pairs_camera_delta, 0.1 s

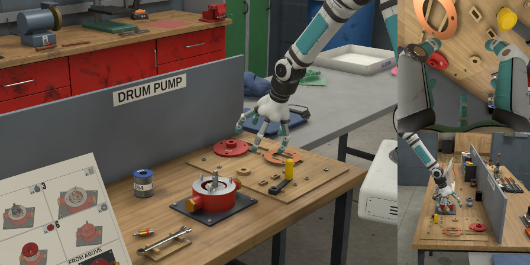R 196 10 1795, -26 76 60, -83 14 -54, 134, tips 0 -77 147, 70 -23 147, 43 59 147, -44 60 147, -70 -23 147. Base. Camera 1613, -1 -94 -35

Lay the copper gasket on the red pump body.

position x=+34 y=-3 z=+47 rotation rx=-5.5 ry=+4.6 rz=-4.5 grip=+3 thumb thumb_x=+0 thumb_y=+0 thumb_z=-1 index index_x=+3 index_y=-1 index_z=+0 middle middle_x=+3 middle_y=+2 middle_z=-1 ring ring_x=-2 ring_y=+1 ring_z=-1 little little_x=-3 little_y=-1 little_z=-1
